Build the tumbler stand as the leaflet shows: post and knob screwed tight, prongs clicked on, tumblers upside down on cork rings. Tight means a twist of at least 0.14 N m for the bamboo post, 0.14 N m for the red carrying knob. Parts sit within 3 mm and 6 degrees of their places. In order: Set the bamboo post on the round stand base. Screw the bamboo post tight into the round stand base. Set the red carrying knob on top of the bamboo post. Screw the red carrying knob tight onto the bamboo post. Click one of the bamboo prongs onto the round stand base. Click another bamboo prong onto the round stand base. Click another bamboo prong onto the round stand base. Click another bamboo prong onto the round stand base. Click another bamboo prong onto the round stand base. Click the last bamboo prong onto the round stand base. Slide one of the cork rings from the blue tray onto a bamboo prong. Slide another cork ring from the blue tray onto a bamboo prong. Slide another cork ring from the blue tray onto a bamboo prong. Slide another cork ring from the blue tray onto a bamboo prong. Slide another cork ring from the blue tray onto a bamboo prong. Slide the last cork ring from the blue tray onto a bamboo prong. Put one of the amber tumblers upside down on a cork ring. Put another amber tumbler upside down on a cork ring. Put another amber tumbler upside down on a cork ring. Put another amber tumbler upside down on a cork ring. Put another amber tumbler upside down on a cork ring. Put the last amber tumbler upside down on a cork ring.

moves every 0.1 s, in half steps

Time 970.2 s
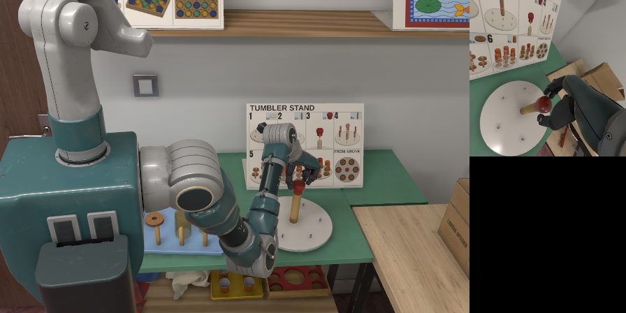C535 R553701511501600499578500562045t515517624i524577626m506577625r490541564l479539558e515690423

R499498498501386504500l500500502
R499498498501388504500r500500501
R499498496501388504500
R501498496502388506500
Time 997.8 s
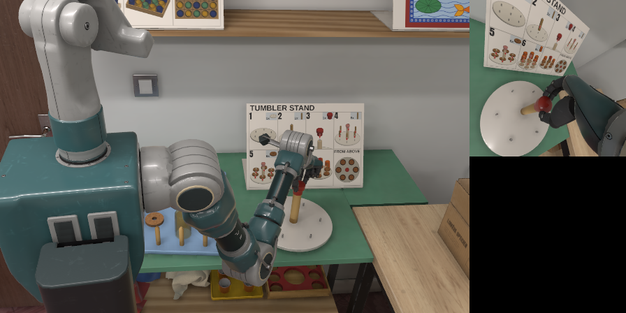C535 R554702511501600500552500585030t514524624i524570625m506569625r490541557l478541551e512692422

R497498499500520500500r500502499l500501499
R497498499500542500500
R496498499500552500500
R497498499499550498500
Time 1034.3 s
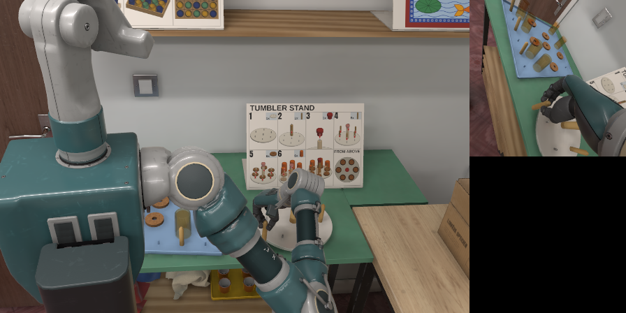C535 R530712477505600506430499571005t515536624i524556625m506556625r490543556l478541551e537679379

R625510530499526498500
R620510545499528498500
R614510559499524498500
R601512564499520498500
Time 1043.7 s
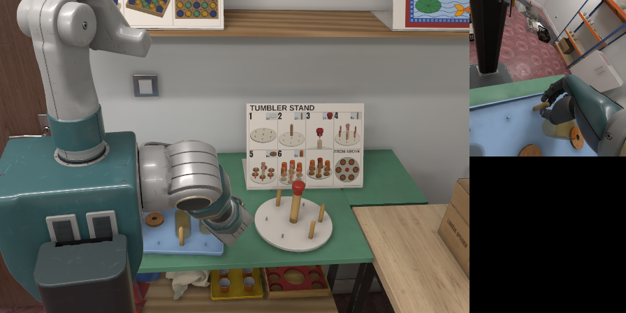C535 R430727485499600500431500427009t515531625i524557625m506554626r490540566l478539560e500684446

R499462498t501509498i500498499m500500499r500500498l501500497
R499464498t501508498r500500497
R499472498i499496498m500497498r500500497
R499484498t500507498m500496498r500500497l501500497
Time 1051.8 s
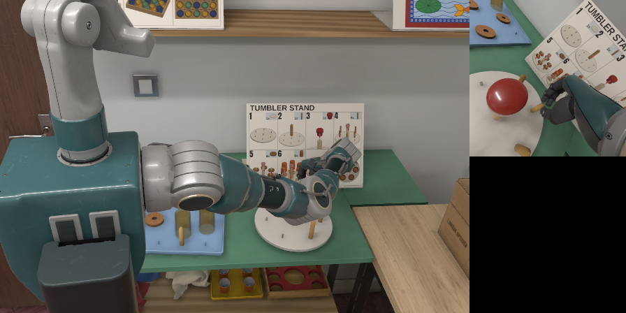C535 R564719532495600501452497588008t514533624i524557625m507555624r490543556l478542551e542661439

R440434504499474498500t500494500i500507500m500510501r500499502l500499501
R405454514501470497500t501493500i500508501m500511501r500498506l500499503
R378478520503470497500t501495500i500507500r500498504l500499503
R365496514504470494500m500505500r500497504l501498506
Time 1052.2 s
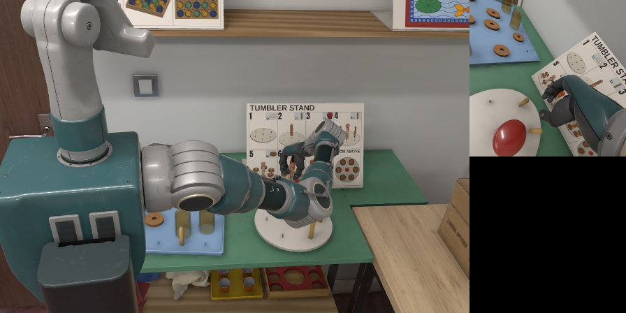C535 R546710535497600501436497577024t515527624i524566625m507566625r490541560l478541553e541663439

R363500504504470494500i500502500r500498504l500500503e478524504
R364504488505470496500l500500503
R365502478505470496500l500500502
R367504466505472496500r500500502
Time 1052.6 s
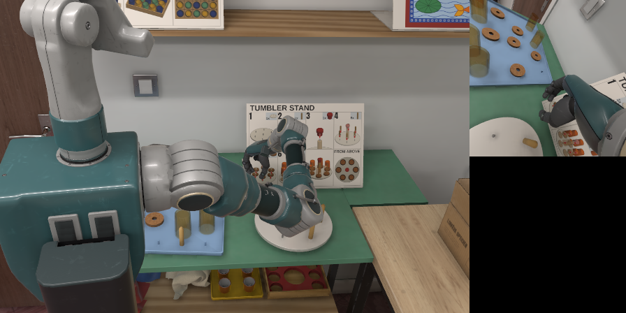C535 R519710534501600505421498561027t515526624i524568625m507568625r490539564l478540558e537669438

R369504459505474496500l501499502
R373504452505474496500r500501501
R373502447506474498500r500501501
R375504446506474498500
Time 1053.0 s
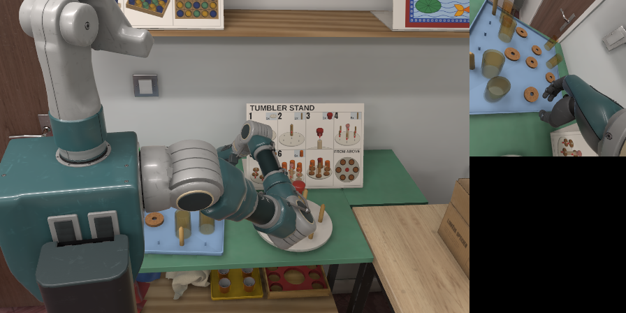C535 R492711525504600509411499546027t515526624i524568625m507568625r490540566l479539559e534674434

R374504445506472498500
R375504446508472497500
R375504447508472497500
R374504445508472497500
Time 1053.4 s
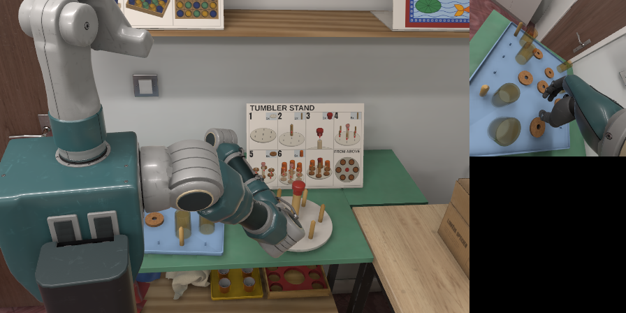C535 R466712514504599515404500527027t515526624i524568625m507568625r490540566l479539560e527680434

R374502445506472498500
R374504445506474500500e444528509
R375504446506472500500e438528509
R375504446506472500500
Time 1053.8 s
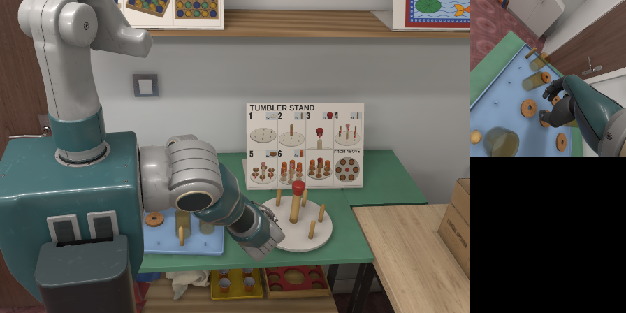C535 R440713504502598520400500508027t515526624i524568625m507568625r490540566l479539560e516685436

R375502446506472500500
R377504446503472501500
R377504446500474500500
R378506448500476500500
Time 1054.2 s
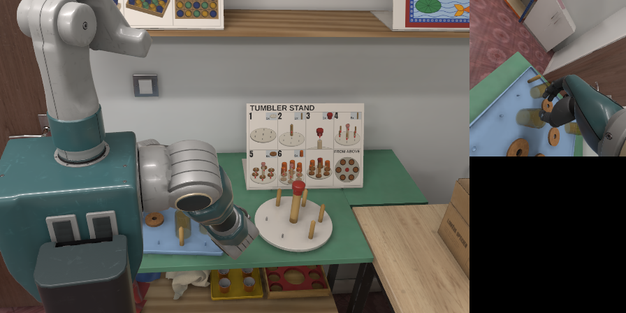C535 R415714493498598522401500488027t515526624i524568625m507568625r490540566l479539560e501688440

R385506449501478502500
R412516461501480502500
R446524474500482500500
R476518487
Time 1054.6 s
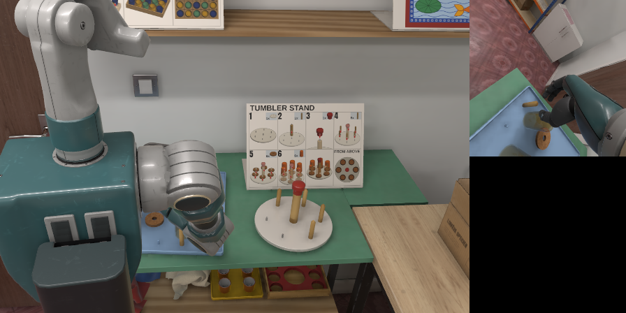C535 R396717485495598521404501474027t515526624i524568625m507568625r490540566l479539560e488689442

R492506494501496502500e500496506
R499500498
hold
hold
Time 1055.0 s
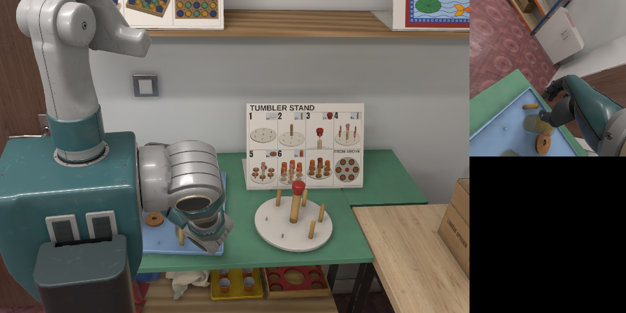C535 R395718485494597522404500472027t515526624i524568625m507568625r490540566l479539560e488688443

hold
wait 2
R499502498
hold
hold
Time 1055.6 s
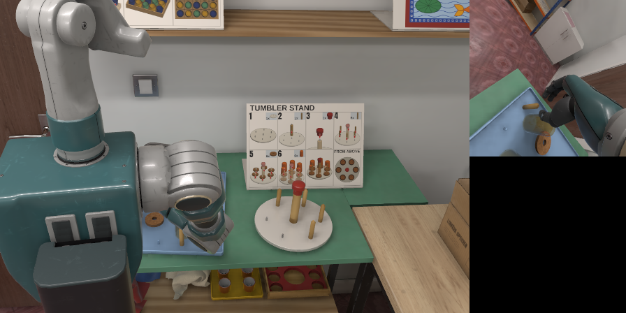C535 R395719485494597522404500472027t515526624i524568625m507568625r490540566l479539560e488688443

hold
R501522497
R502544495
R502550495
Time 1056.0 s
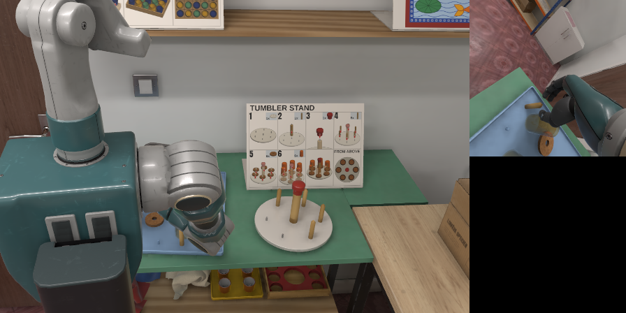C535 R396723485494597521404500472027t515526624i524568625m507568625r490540566l479539560e489689442

R501534496500500500500
R499518498
hold
hold
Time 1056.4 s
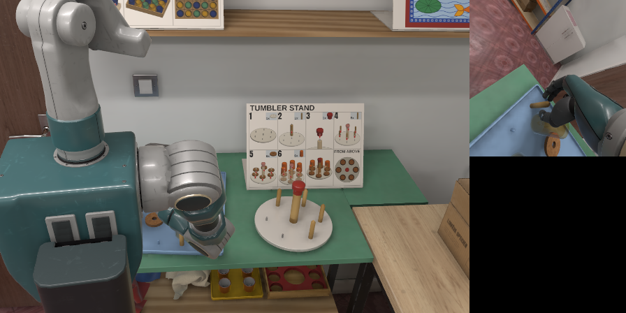C535 R396728485494597521404500472027t515526624i524568625m507568625r490540566l479539560e489690441

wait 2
Rt500504500i500496500m500496500
R497502497
Rt500504500i500496500m500496500
Rt500504500i500495500m500495500
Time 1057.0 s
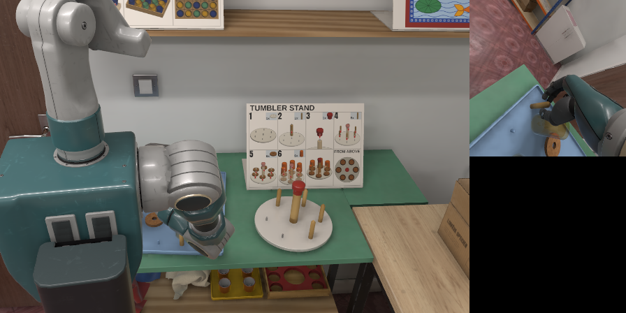C535 R396728485494597521404500472019t515530624i524563625m507564625r490540566l479539560e489690440

hold
Rt500503500i500495500m500495500
Rt500504500i500495500m500495500
Ri500495500m500495500
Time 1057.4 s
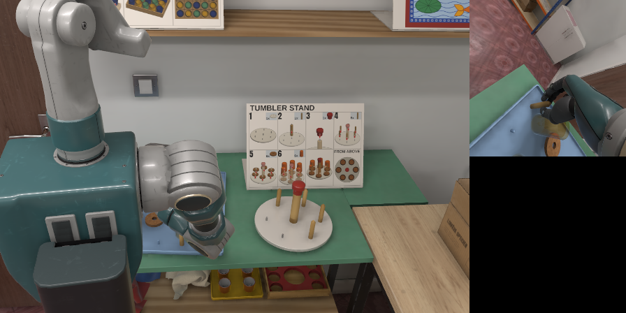C535 R396728485494597521404500472009t515534624i524558626m507558625r490540566l479539560e489690440

Rt500502500m500495500
R499498498t500499500i499500500m500495500
R499492498t500505499i499498499m500499499
R499482498t501511497i499496498m499498498r500500498l500500498
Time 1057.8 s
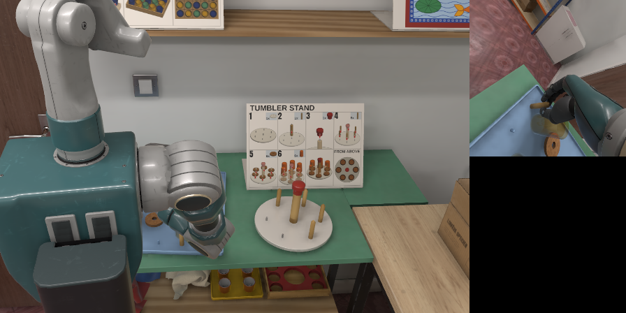C535 R396727485494597521404500472008t515533625i523557626m507555625r490540566l479539560e489690441

R497470499t501512496i499495498r500500497l501500497
R497462499t501510497
R499464496i499493498m500496498r500500497l501501497
R499472496r500500497
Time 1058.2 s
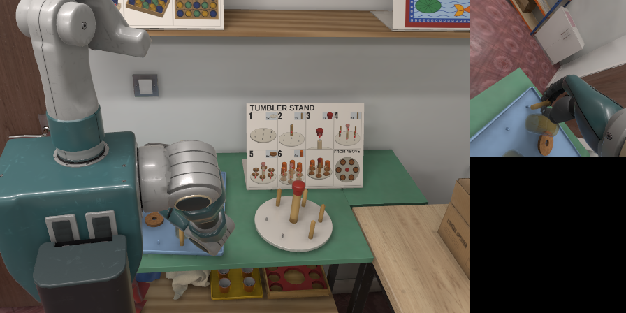C535 R396720485494597521404500472006t515535624i524557626m506555625r490540562l479540556e489689442

Rl500500498
R497494499t501509498m500497499r500500497l500500498
Rt501510497l500500498
Rr500501497l500501498
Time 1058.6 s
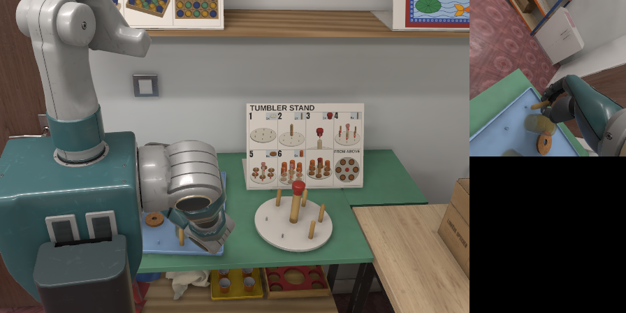C535 R396719485494597521404500472006t515535624i524557626m506555625r491540559l479540553e489688443

R501494497500502500500i498493498l500501498
R515472495500516500500m500496498
R538452493500530500500t502510497i498492497r499501499
R577456490499536498500r499501499l500501499e558510465
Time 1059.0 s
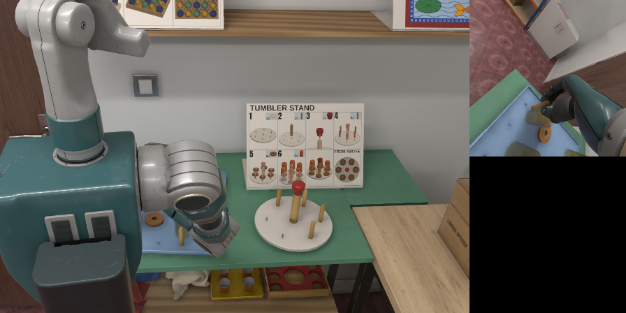C535 R401712484496598522401499485005t515536624i524557626m507555625r490541557l479541552e492689441

R612474488497538499500t502512496i498491497
R633492485496540501500m499495498r500501499
R637500486496540501500
R634504484496540501500r500502499e606488420
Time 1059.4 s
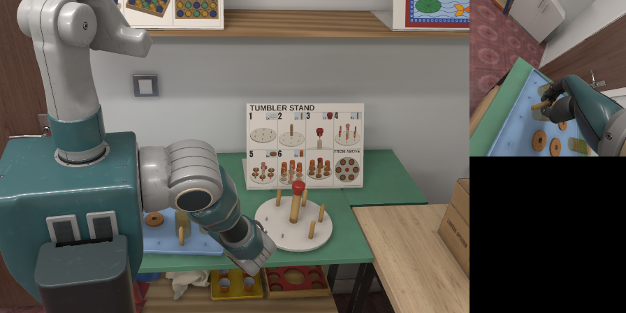C535 R429711482501598519401498513005t515536624i524557626m506554625r490542556l478542551e513690429

R633506485497540499500e602478415
R633506485498540501500e600466412
R635506486498540501500e597454408
R635506486496540501500e588446407
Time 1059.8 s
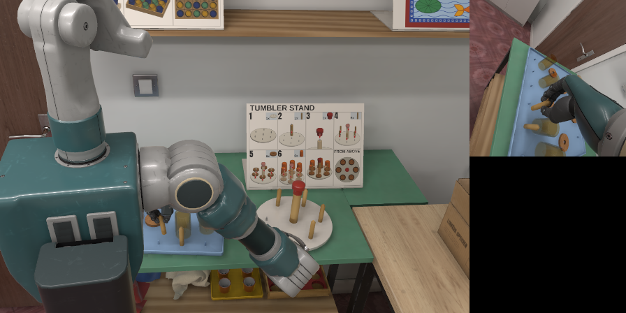C535 R457712479504598517409497541005t515536624i524557626m506554625r490543556l478542551e533683410

R634504484496540501500e577440405
R634504484498540501500e566436405
R633504485498538501500e553436403
R634506489498536501500e538440408
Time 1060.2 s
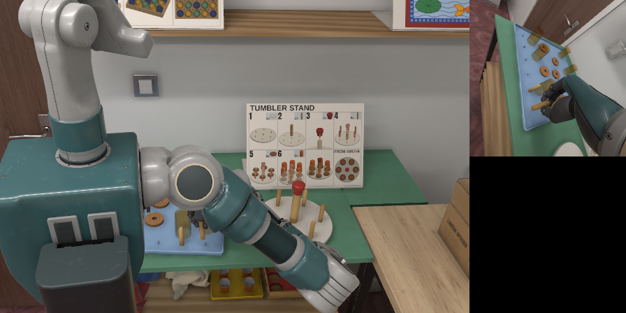C535 R486713476506599513424496564005t515536624i524557626m506554625r490543556l478542551e547671391

R636506494498536501500i498490496m500497498e524448417
R637506503499538503500e510462431
R636506512499540503500e500478447
R631506528500544500500
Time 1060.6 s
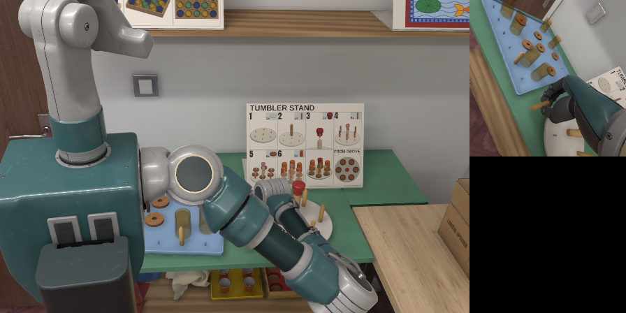C535 R514714478507599511444495583005t514536624i524557626m506554624r490543556l478542551e550662376

R626506545499546498500
R619506560499542498500
R606508566499534498500
R577516556501530497500
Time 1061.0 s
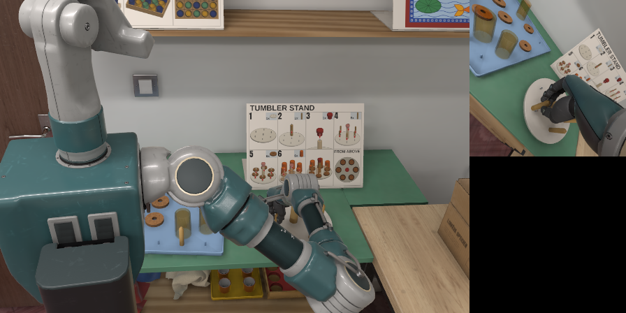C535 R538715489509599508469495595005t514536624i524557626m506554624r490543556l478542551e550664380

R547524537501526497500
R518520515501516497500
hold
hold
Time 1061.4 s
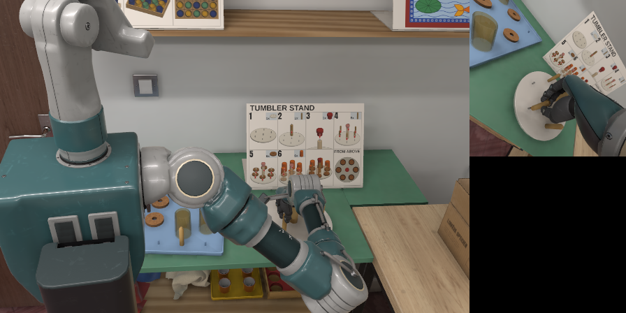C535 R543718493511599507478495597005t514536624i524557626m506554624r490543556l478542551e549667384

hold
Rm500498499
hold
hold
hold
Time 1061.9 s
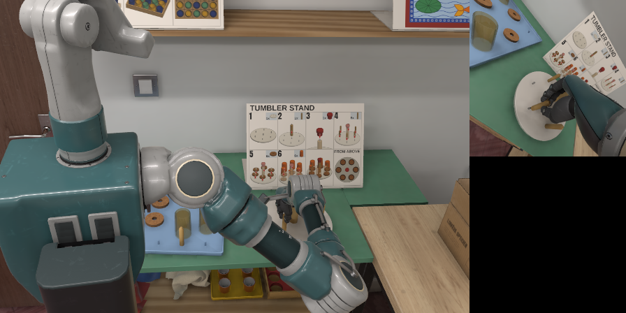C535 R543718493511599508478495597005t514536624i524557626m506555624r490543556l478542551e549667384

hold
R496506499
R494512502
R496514501
R497510499
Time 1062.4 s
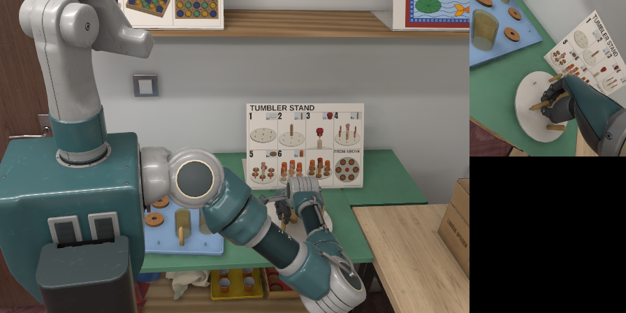C535 R542720493511599508478495597005t514536624i524557626m506555624r490543556l478542551e548668384

R497510499
R497512499
hold
hold
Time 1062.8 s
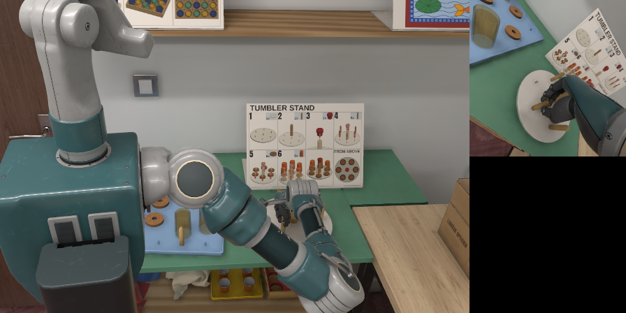C535 R542723493511599507478495597005t514536624i524557626m506555624r490543556l478542551e548669384

hold
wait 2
Ri497489496m500498500
hold
hold
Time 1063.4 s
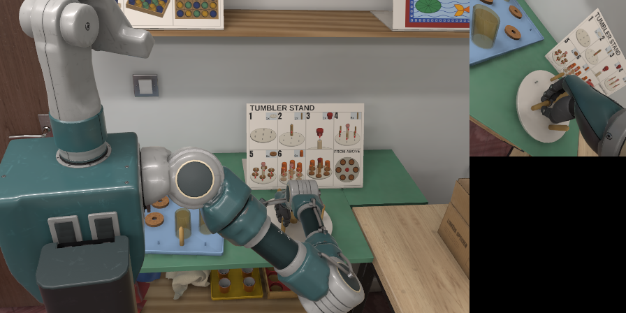C535 R542723493511599508478495597005t514536624i524557626m506555625r490543556l478542551e548669384

R498506501
R497512499
R497514499
R497510499
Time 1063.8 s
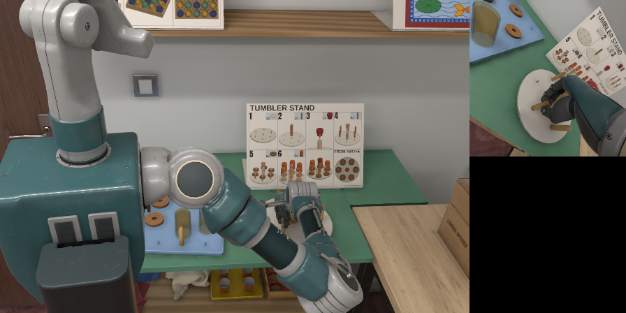C535 R542725493511599508478495597005t514536624i524557626m506555625r490543556l478542551e547670384

R497508499
R497508497
hold
hold
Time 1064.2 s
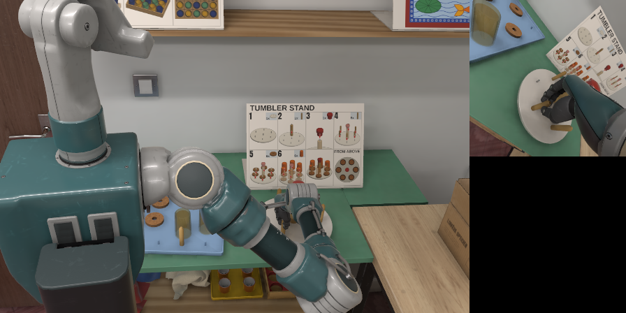C535 R542725493511599508478495597005t514535624i523556626m506554625r490543556l478542551e547670385

R497502499
R497498499
R497496499
R496494499
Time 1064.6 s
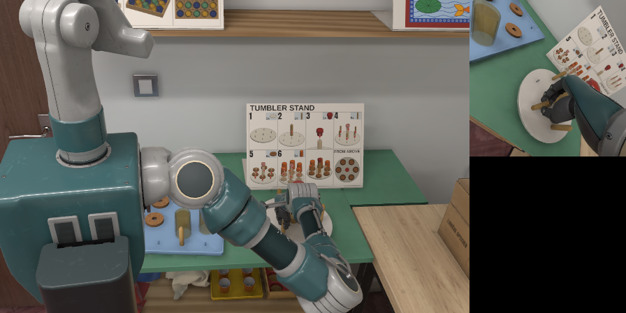C535 R542725493511599508478495597005t514535624i523556626m506554625r490543556l478542551e547670384

R496494499
hold
hold
Rt502506498i499495498m500499499
R497492499t499500500i500499500m500499500
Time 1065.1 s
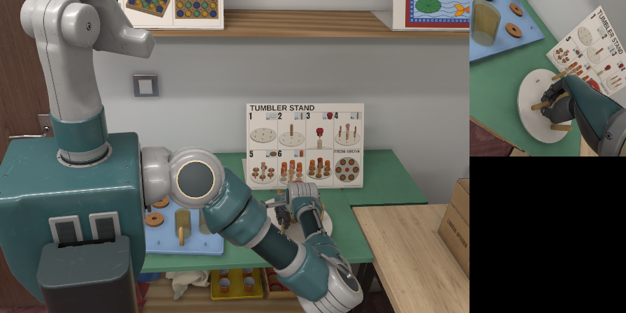C535 R542725493511599507478495597006t514535624i523557626m506554625r490543556l478542551e547670384

R497470499t500499500i500501500m500501500
R495450498500498500500t500499500i500502500m500502500
R484452497500478500500t501499500i500503500m500503500
R466470495497454499500t501496500i500507500m500507500r500499502l500499501
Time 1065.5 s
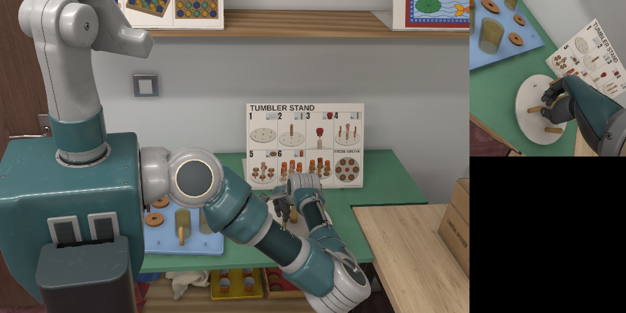C535 R540717493510599509468495595010t514533624i523559626m506557625r490543556l478542551e550666384

R438482492499442498500t501491500i500510500m500511500r500496504l501497503
R409490490499440496500t501494500r500499505l500498505
R395496486501442496500r500499503l500499503
R396498488501442496500r500501504l500500502
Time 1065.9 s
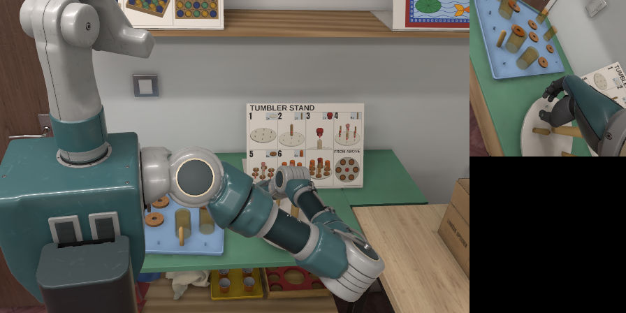C535 R522715491510599513432497574026t515526624i523568626m506567625r490541561l478539555e556658389

R400500488501440497500l501500502
R405500489501440497500r500501503
R407500488504440499500r500500502
R407500488504440499500l500500502
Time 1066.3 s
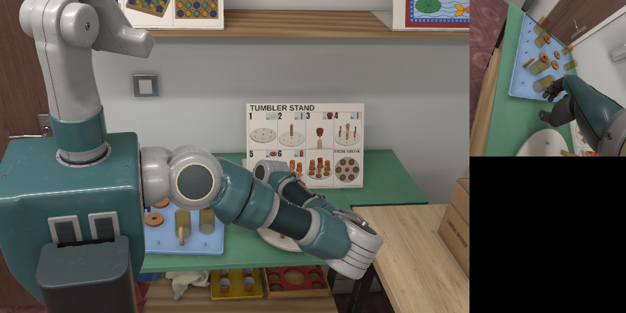C535 R503715489506598518408499539027t515526624i523568626m506567625r490542564l479539557e558655400

R407500488504438499500r500499501
R405498489504440499500r500499501l500500502
R399500489504442499500r500499501
R392500487503442501500
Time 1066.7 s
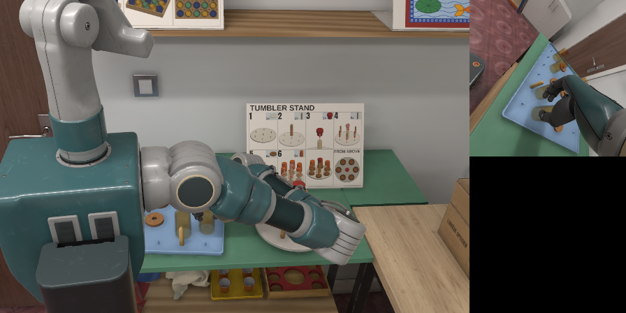C535 R483715487500598522400501498027t515526624i523568626m506567625r490540565l479539559e554660412

R396502488501440502500r500500501
R409506490501442502500
R438512492501450502500
R468518494498462501500
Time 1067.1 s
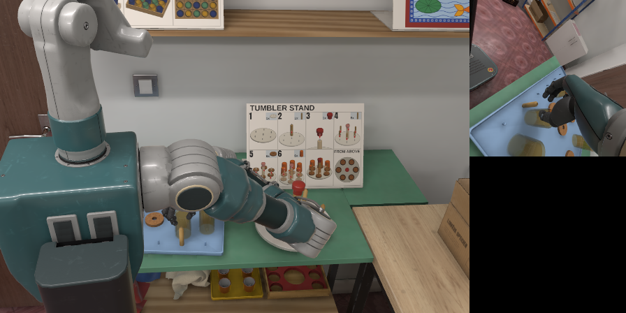C535 R466717486491597521408500460027t515526624i523568626m506567625r490540566l479539559e543670425

R490514497498480501500
hold
hold
hold
